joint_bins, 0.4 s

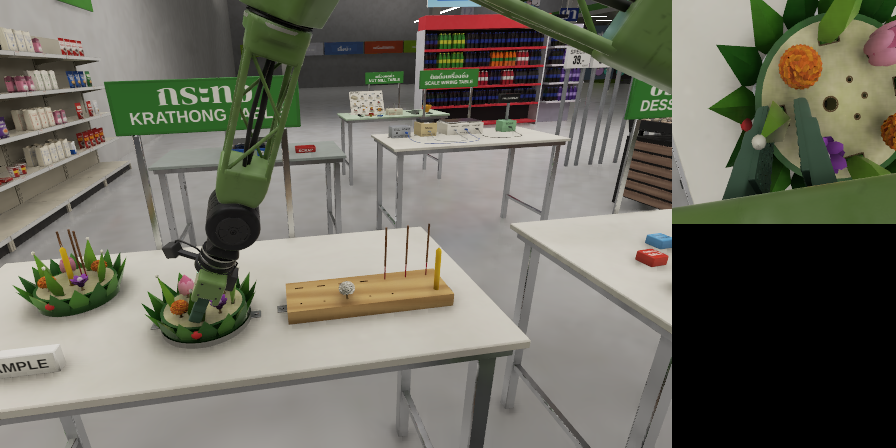R joints -16 59 99 -37 -7 3, 962 275 52, 42 19 -88, 72 -66 20, 20. Torso joints 816. Base. Camera 327 597 490, 60 -71 -36, -77 -63 -3

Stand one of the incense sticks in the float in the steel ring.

128 122 132 120 129 136 49 128 128 128 128
